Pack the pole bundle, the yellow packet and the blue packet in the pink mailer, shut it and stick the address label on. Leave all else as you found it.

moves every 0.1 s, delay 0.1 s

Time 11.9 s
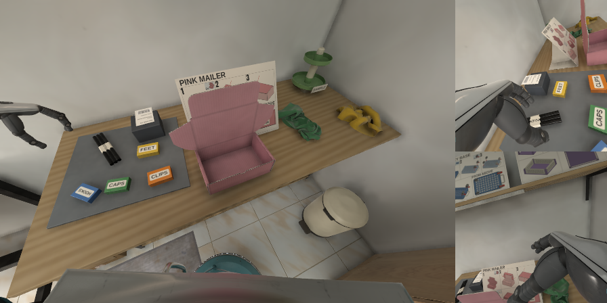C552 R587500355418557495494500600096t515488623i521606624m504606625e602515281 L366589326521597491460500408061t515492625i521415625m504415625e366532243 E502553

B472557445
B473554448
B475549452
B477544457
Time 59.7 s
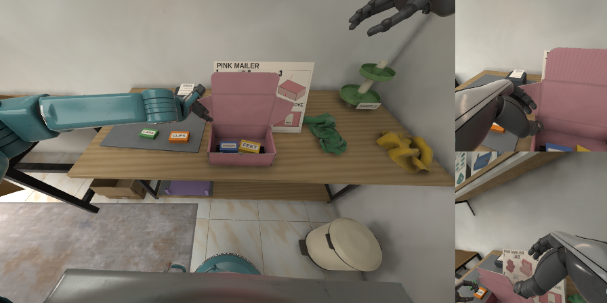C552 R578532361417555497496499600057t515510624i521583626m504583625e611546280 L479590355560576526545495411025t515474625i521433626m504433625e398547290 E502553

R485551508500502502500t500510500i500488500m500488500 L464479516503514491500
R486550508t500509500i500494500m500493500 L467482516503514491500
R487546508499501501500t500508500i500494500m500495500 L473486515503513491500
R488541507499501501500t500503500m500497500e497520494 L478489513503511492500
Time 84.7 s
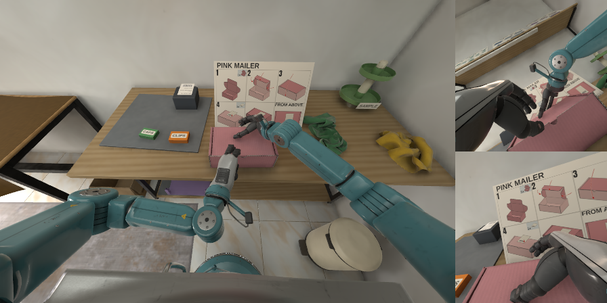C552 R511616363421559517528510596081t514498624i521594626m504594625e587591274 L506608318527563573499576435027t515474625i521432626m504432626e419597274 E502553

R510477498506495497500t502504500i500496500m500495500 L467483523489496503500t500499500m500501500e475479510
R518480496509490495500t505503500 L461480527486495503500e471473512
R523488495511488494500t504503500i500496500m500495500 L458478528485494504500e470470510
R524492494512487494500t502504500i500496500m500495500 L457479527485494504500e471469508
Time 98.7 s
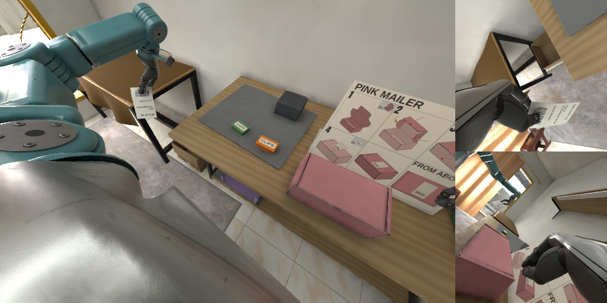C554 R631596277468584544451446569000t514538623i521548625m504549625e614570189 L418586376445567450511447416000t515460623i522452625m504447625e403543323 E540554

Rt501503499 L526499486501512503500
L534499482501516504500t508478490i497519489
L536499480501517505500t508475487i497521487m500507496
L538499480501518505500t508471485i497523486m501509496
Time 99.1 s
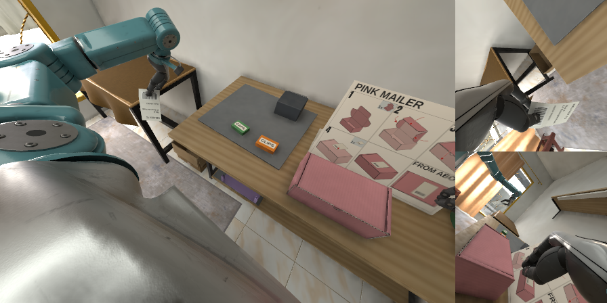C554 R631596277468584544451446569000t514538623i521548625m504549625e614570189 L429585370433564463498448414000t515460623i521452624m504447624e404543323 E540554

L539499480500518504500t509470484i497524485m501509495e511499509
L538499479500518504500e514489511
L538498479501518504500e517487512
L537499479501518505500e520487513
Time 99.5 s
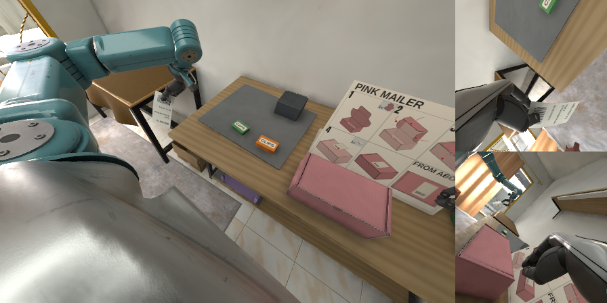C554 R631596277468584544451446569000t514538623i521548625m504549625e614570189 L445585362421560484478449417000t515460623i521452624m505448624e409543327 E540554

L537499479500518505500e523487514
L537499479500518504500e528487514
L536499479501517504500t509473486i498523486m500507496e530487513
L536499479501518505500t508480491i498519489m500505497e534488513
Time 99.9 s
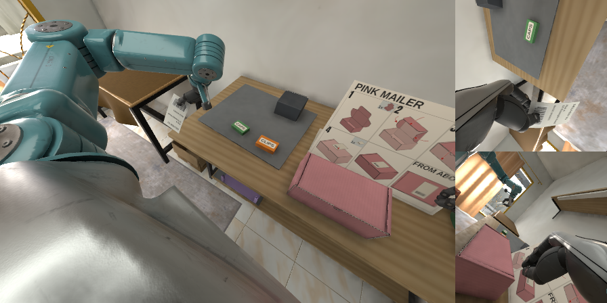C554 R631596277468584544451446569000t514538623i521548625m504549625e614570189 L461584354416554508460448425000t515460623i521452624m505448624e419537333 E540554

L536499479501518505500i498519490m500505498e538489512
L537499479500518504500e541488509
L538499479500518504500e542482507
L538500478501518504500e548475503
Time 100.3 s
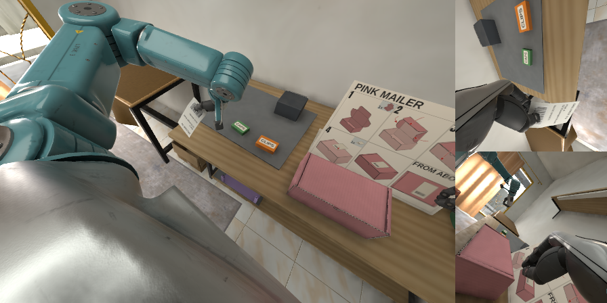C554 R631596277468584544451446569000t514538623i521548625m504549625e614571189 L478583346418548531444445437000t516460623i521451624m505447625e435532338 E540554

L538499478501518505500e550471499
L539499478501518505500t508478491i498520489m500506497e551468493
L539500478501518504500t508480491i498519489m500505497e552470487
L539500478500518504500t508478490i498520489m500506497e548478485
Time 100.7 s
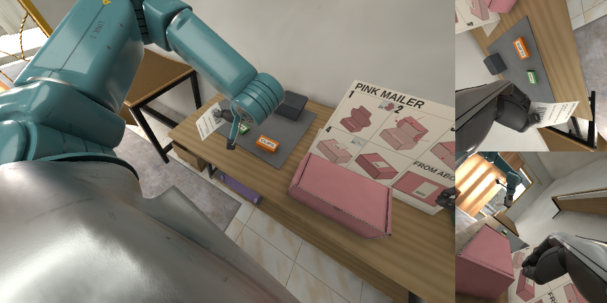C554 R631596277468584544451446569000t514538623i521548625m504549625e614571188 L495583337426541554434442453000t516460623i521452624m505448625e456520338 E540554

L539501477500518504500t508475488i498522487m500507496e544492486
L541501477501518504500t508476489i498521488m500506497e541499487
L542500477501518504500t508480491i498519489m500504497e540500484
L542501477501518505500e536499484
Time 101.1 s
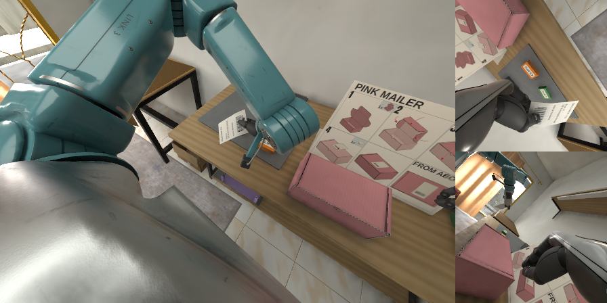C554 R631596277468584544451446569000t514538623i521548625m504549625e614570189 L513583328441535573427438471000t516460623i521452624m504448625e477515332 E540554

L543501476500519505500t508478490m500505497e534501482
L544502476501519504500t508475488i498522487m500506497e532501481
L545502476501519504500t509472485i498524485m501508496e530502480
L545502476501518505500t509470484i498525484e528507482
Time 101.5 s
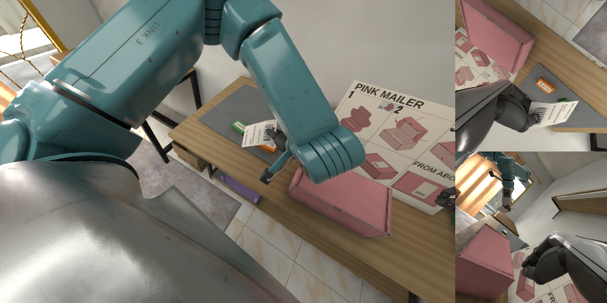C554 R631596277468584544451446569000t514538623i521548625m504549625e614570189 L533583319461530587427433491000t515460623i521452624m504448624e493515323 E540554

L544502476501518505500e524509482
L542502477501519504500e521508483
L540501479501519504500e516516490
L536502481501519504500e512524496
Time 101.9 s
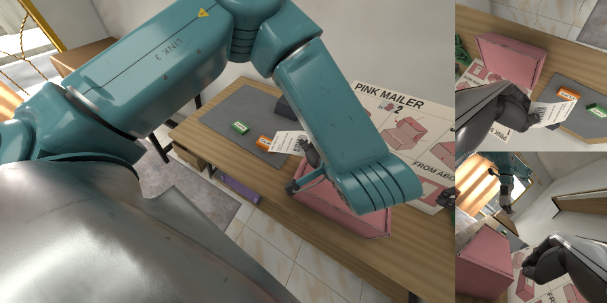C554 R631596277468584544451446568000t514538623i521548625m504549625e614570189 L553584309484527595432427509000t516460623i520452624m505448624e504518315 E540554

L532503483501519504500e509524498
L529503485501519504500e506524500
L526502486501519505500e504524501
L523502488501519505500e501524503
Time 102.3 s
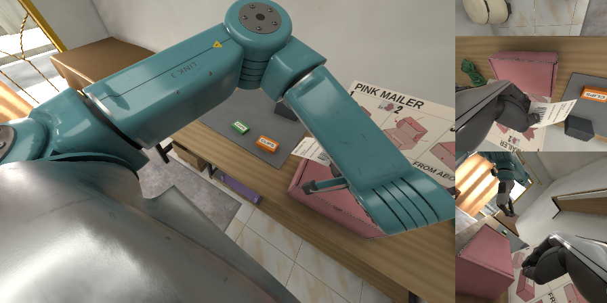C554 R631596277468584544451446569000t514538623i521548625m504549625e614570189 L567585302509525596442423526000t516460623i520452624m505448624e509528314 E540554

L521503490501519504500t509474487i498524486m500507497e499523504
L518503491501518504500t509477489i498522487m499506497e498523504
L516503492501518504500t508480491i498520489m499504498e496522505
L514502493502519504500t508481492e495518505
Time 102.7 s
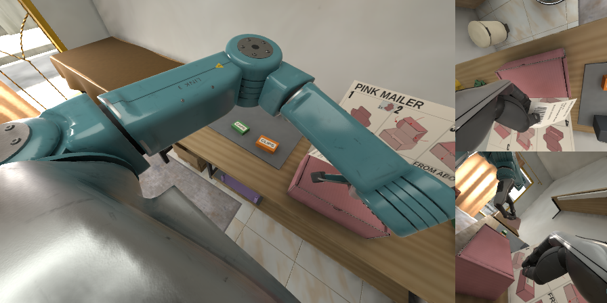C554 R631596277468584544451446569000t514538623i521548625m504549625e614570189 L577586297533526591457419539000t516460623i521452624m504448624e509538315 E540554

L512502494502519505500e494508506
L510503495501519505500
L509503496501518504500
L507502497501518504500
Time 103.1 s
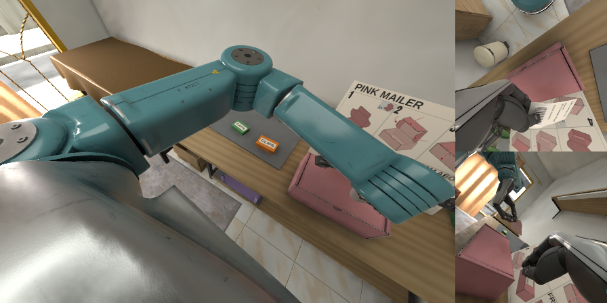C554 R631596277468584544451446569000t514538623i521548625m504549625e614570189 L583587294555527579475415547000t516461623i521452624m504448624e506543318 E540554

L506502498501519505500
L506502499501519505500
L506503499501518505500
Ri500502500 L506503499501518505500
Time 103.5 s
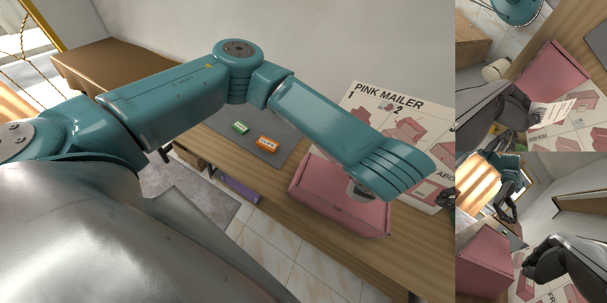C554 R631596277468584544451446569000t514539623i521548625m504549625e614570189 L587588293572530562494413550000t516461623i521452624m504448624e503541321 E540554

L506503498501518504500
L506503498501518504500
R499501502 L506505499501518505500
R492505510 L505510498501518505500
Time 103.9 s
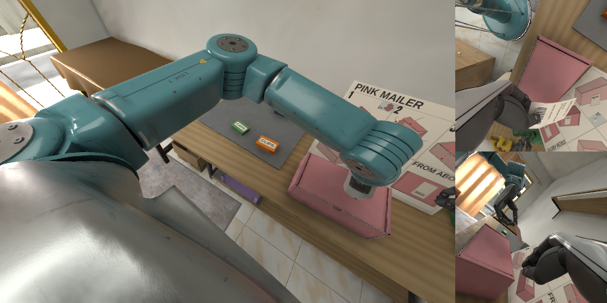C554 R631596277468584544451446569000t514538623i521548625m504549625e614570189 L590590291584535541513413547000t516461623i521452624m504448624e500540323 E540554

R485509518 L504515496501516504500
R482511523 L500522495501510503500
R483511522 L497526493500504501500
R490507513 L495525491
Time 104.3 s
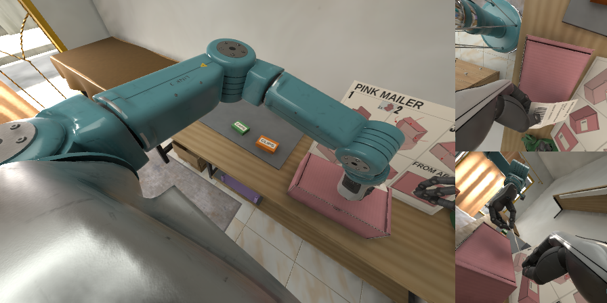C554 R625600284468584544451446569000t514538623i521548625m504549625e613573192 L591598289588539525526413542000t516461623i521452624m504448624e499542324 E540554

R497502504 L494522490
L494519490
L494517491
L496509495
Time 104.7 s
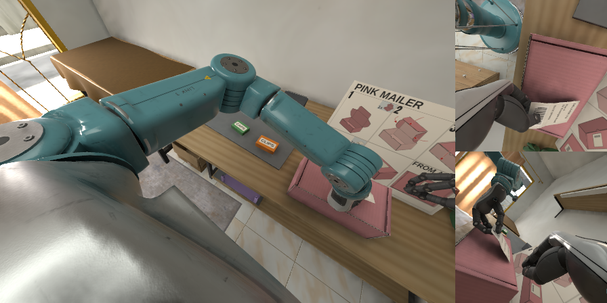C554 R623601287468584544451446569000t514538623i521548625m504549625e612574194 L588607285589539525526413542000t516461623i521452624m504448624e500549323 E540554

R500500500 L498503498
hold
Lm501503499
R498500501
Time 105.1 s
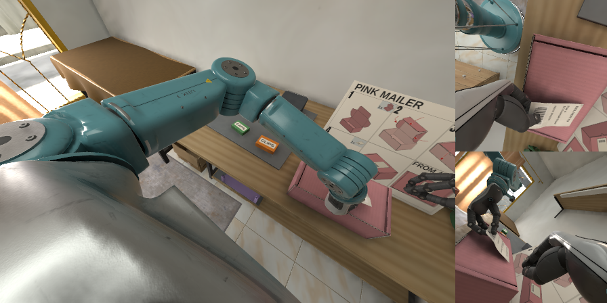C554 R623601287468584544451446569000t514538623i521548625m504549625e612574194 L588608284589539525526413542000t516461623i521452624m504448624e500550323 E540554

R488502507
R476504513
R464506520
R458508524e495509503
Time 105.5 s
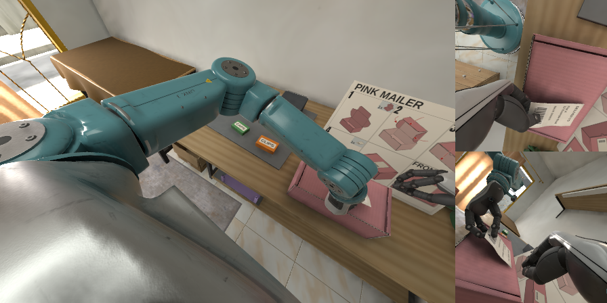C554 R616602291468584544451446569000t514538623i521548625m504549625e611576194 L588608284589539525526413543000t516460623i521452624m505447625e500550323 E540554

R460511522
R466513519
R477517513
R488520507
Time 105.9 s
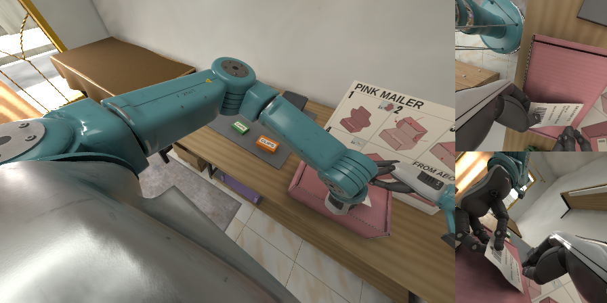C554 R600607299468584544451446569000t514538623i521548625m504549625e608580196 L588608284589539525526413543000t516460623i521452624m505447625e500550323 E540554

R495518503
R498514501
R500509500t502514495i500494497m500496498 L500500499500501500500t507479491i497522487m500504498
R500508500t503525488i499485491m501492495 Lt505482493i498518490m500503498
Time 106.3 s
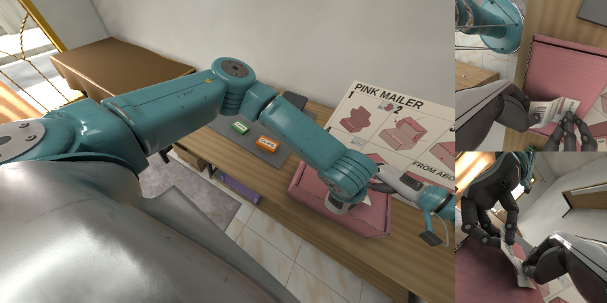C554 R598613301468584545452445568000t514542622i521549625m504549625e606584198 L588608284589539525526413542000t517461623i521452624m505448625e500550323 E540554

Rt504530483i498481488m501489493 Lt502494498i499506497m500501499
Rt504524486i499483489m501491494 Lt500501500i500499500m500499500
Rt504518491i501481491m500491496 Lt500501500i500499500m500498501
Rt503514494i501484493m499492497 Lt500502500i500498500m500497500
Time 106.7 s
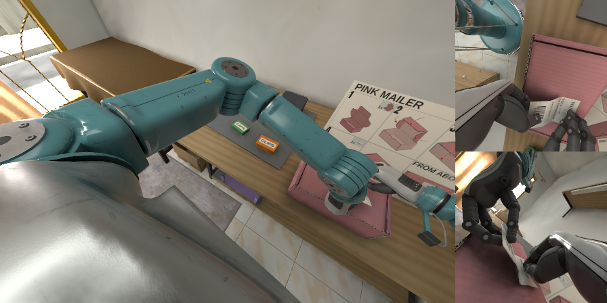C554 R598614301468584545452445568000t513546620i519551625m506550624e606584198 L588608284589539524527413542000t516462624i521450625m504448625e500550323 E540554

Rt502509497i501486495m499493498 Lt500502500i500498500m500497500
Rt503505499i503489496m500496498 Lt500506500i500493500m500493500
Rt503501501i502493498m500497499 Li500488500m500493500
Lt499504501i500487500
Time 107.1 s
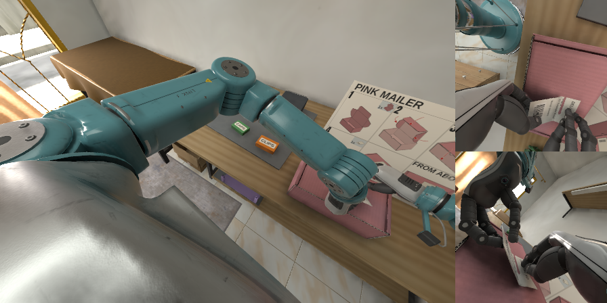C554 R598613301468584545452445568000t514545621i524548625m504549625e606584198 L588608284589539524527413542007t516466624i521445625m504442625e500550323 E540554

Rm500497499 Li500490500m500497501
L499500499i500494500
Ri498492497 L495500495i500501501
L490499489i500504501
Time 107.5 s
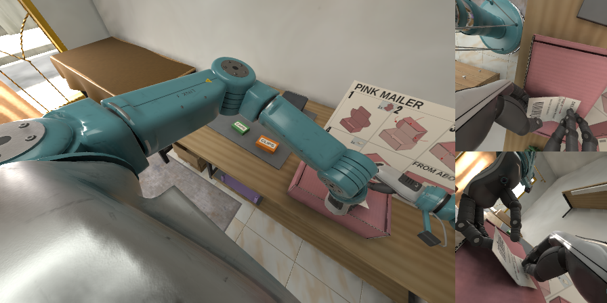C554 R598613301468584545452445568000t514546622i522551626m504549625e606584198 L587608284589539525526413542018t515469625i521433625m504437626e500550323 E540554

L485498484m499501499
L483496482i500503500
L480493483m499501499
L477490486e497492504
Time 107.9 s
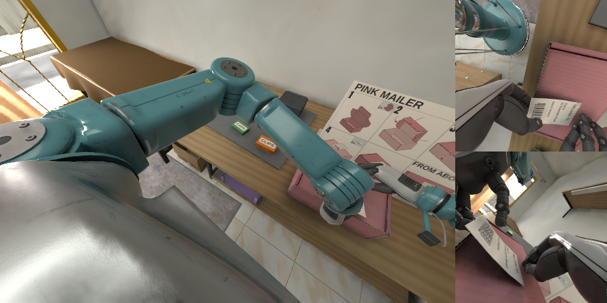C554 R598613301468584545452445568000t514546622i522551626m504549626e606584198 L581607277589539524527413542016t515469625i521437626m504438625e500550323 E540554

L476487488
L478487490
L487491495m501499500
hold
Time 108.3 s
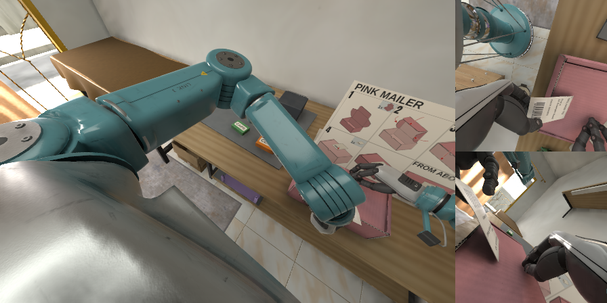C554 R598613301468584545452445568000t514546622i522551626m504549626e606584198 L571602272589539524526413542015t515469625i521438626m503438625e498547325 E540554

hold
hold
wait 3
L501501500
hold
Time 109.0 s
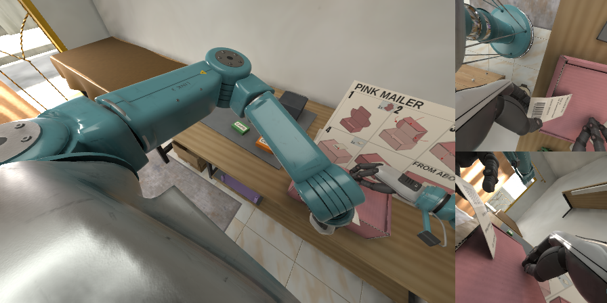C554 R598613301468584545452445568000t514546622i522551626m504549626e606584198 L571601272589539524527413542016t515469625i521438626m504437625e498547325 E540554

hold
Lm500501500
hold
R502500499 Lt500494500i500506500m500499500
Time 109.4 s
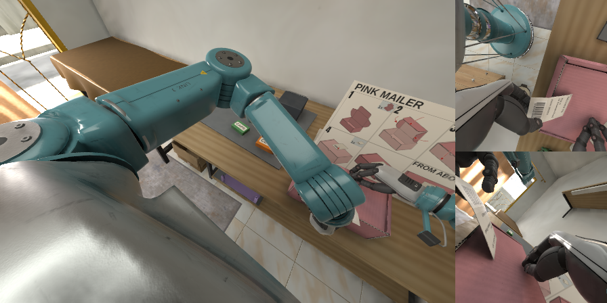C554 R598613301468584545452445568000t514546622i522551626m504549626e606584198 L571602272589539524527413542016t515469625i521438626m504437625e498547325 E540554

R504492497
R510483492t502502500i499495498m501499499 Lt500494499i500506499
R519477485t502504500i499495498m501499499 Lt500494499i500507499
R525479478t502506499i499494498e510485485 Lt500495500
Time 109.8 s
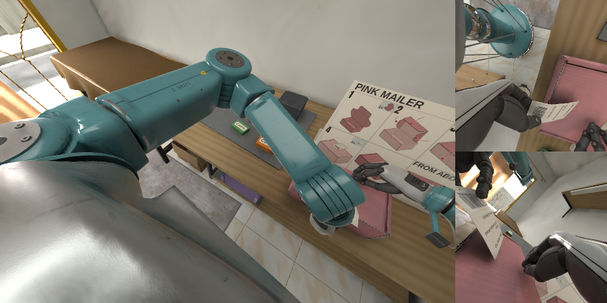C554 R600610299468584544451446569000t514544623i522550625m504549625e607582196 L571601272589539524527413542008t515463625i521443626m504437625e498547325 E540554

R529484474t502506498i499493497m500497498e510486484 Li500504500
R528488476e507490486 Lt500497500i500501500
R522492481e504493491 Lt501490496i499507497m500503499
R514495488e502495495 L502494502t503479490i498514493m500507497
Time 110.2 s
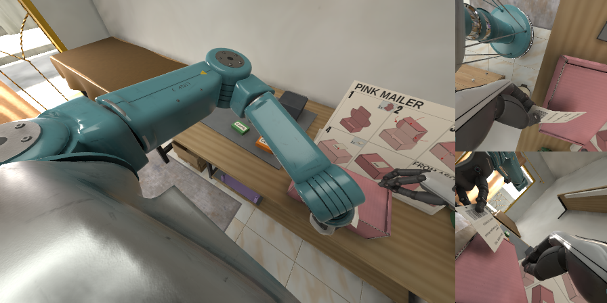C554 R611602289468584544452446569000t514545623i522551626m504550625e611577190 L571601272589539524527413542002t515459625i521447626m504437625e498547325 E540554

R506498494t501498500i499497499m500499499e501498498 L504485504t504471484i498520489m500511495
Ri499498499e501499500 L510479509t504479489i499517492m500506498
Rt501498500 L518479516t505479490i500518492
Ri500498499 L526484524
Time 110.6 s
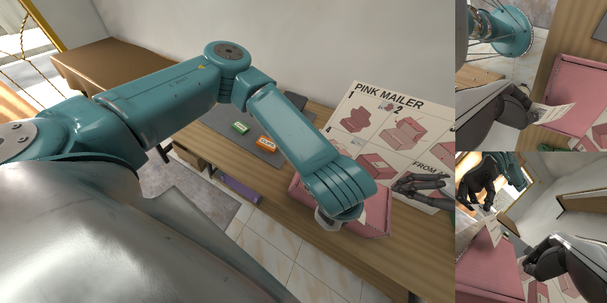C554 R615601286468584544452446568000t514544622i522551626m504550625e611576188 L573596274589539524527413542000t514456623i521448625m504441623e497543325 E540554

L534490530
Rm500499500 L535498531500501500500
L529507525t505477489i499519491
L518517514t506474487i499521489m500505498
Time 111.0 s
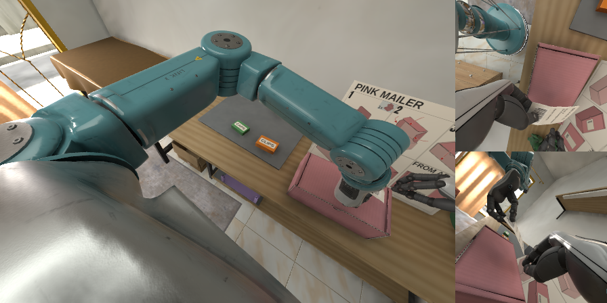C554 R615601286468584544451446569000t514544622i522551625m504550625e611576188 L586592285589539524527413542000t514456623i520448625m504441624e498540325 E540554

Rt501499500m500500499 L505525501t506471484i498523487m500506497
L497526493t505472485i497522488
L494523491t504479490i498517492m500504499
L493520491m500503499
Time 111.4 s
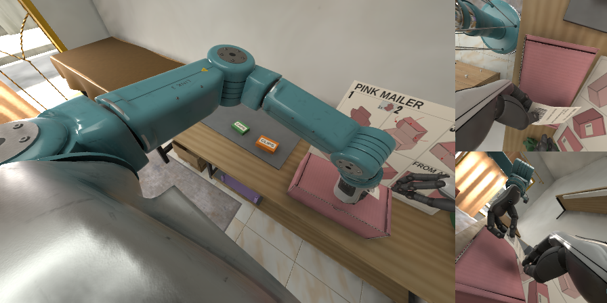C554 R615601286468584544451446569000t514544622i522551625m504550625e611576188 L590601288589539524527413542000t514456623i522449625m504441623e499546324 E540554

Rm500499500 L493518491t505479490
Rt500498501 L495513493i499517491
L498506496
Ri500499500
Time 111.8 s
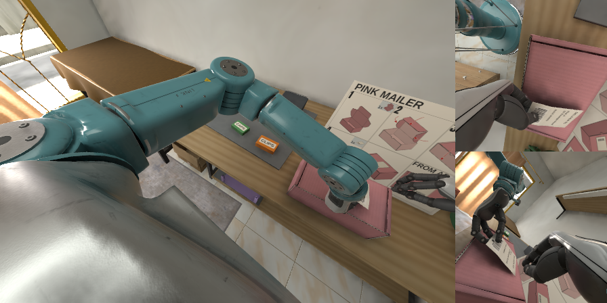C554 R615601286468584544451446569000t514543622i522551625m504550625e611576188 L588608284589539524527413542000t514456623i520449625m504441624e499550323 E540554

hold
L500500500
L500500500499498499500
Rt501499500i500498499 L499498499497495496500
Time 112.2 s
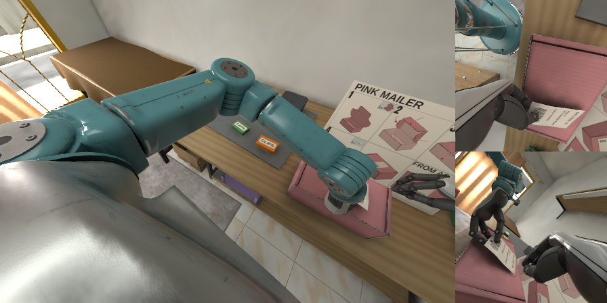C554 R615601286468584544451446569000t514543622i522551626m504550625e611576188 L588608284589539524527413542000t514456623i521449625m504441624e500551323 E540554

L499499499496494495500
L499502499496493494500
L500503500497494495500
Ri499499500
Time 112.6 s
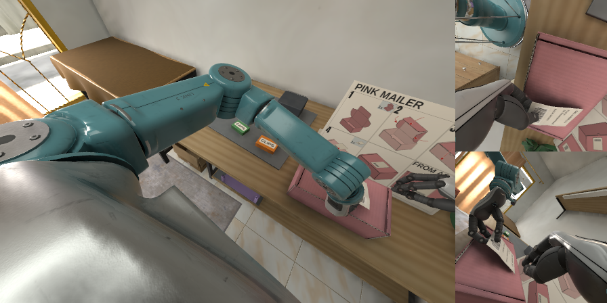C554 R615601286468584544451446569000t514543622i523551625m504550625e611576188 L588608284589534529517414548000t514456623i521449625m504441624e498554323 E540554

hold
hold
R489502507
R477504514
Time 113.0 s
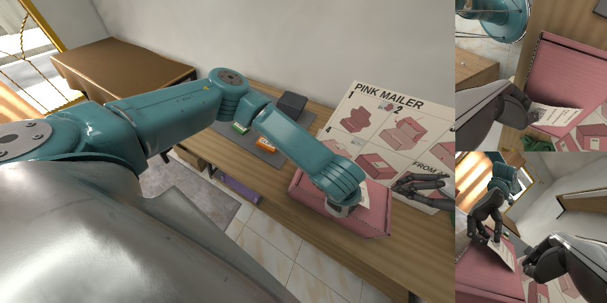C554 R615601286468584544451446569000t514543622i522551626m504550625e611576188 L587609284589533531514414550000t514456623i521449625m504441624e497556323 E540554

R468506519
R465508520i500498499
R471514516
R481519510
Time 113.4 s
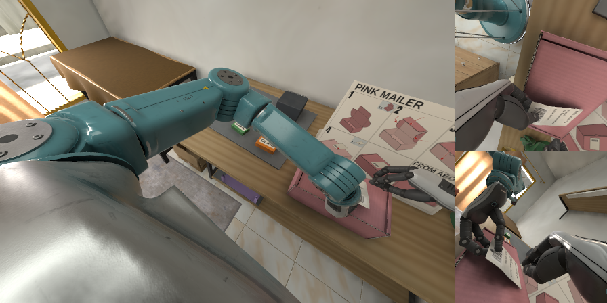C554 R603604293468584544451446569000t514542622i522551626m504550625e609579191 L587609284589533531515414550000t514456623i521449625m504441624e497556323 E540554

R491518505
R496516502
R499514501e498503502
R500512500
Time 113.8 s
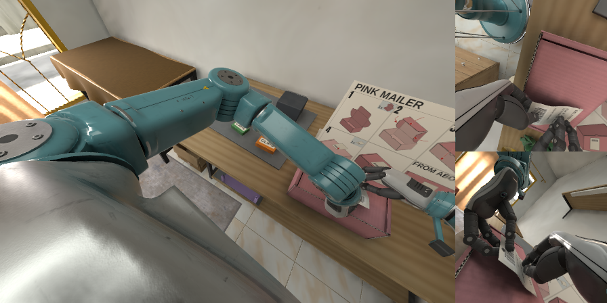C554 R597611296468584544452446569000t514542622i522551625m504550625e607583193 L587609284589533531515414550000t514456623i521449625m504441624e497556323 E540554

R501507500
R500505500t501510496i499490496m501495497 Lt506480491i498519491
Rt503522490i498481491m501491495
Rt503520491i496480491m501489495
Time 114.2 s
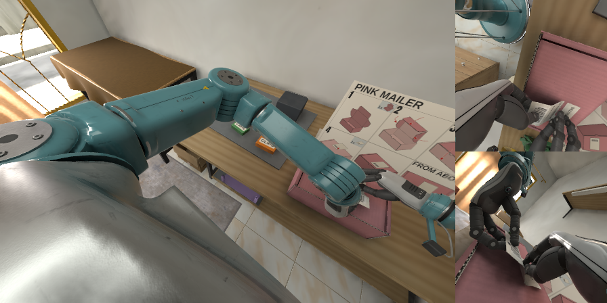C554 R597614296468584544451445568000t515545621i523551625m504550625e606584193 L588609284589533531514414550000t515456623i521449625m504441624e497556324 E540554

Rt503515494i498484493m501491497 Lt504484493i498514493m500502499
Rt504510496i500486494m501493497 L500500500t501494498i499505498m500501500
Rt503505499i500490496m501495498 L500499501t499500500i499499500m500499500
Rt503501501i501493498m500497499 Lt499501500i498498500m500499500
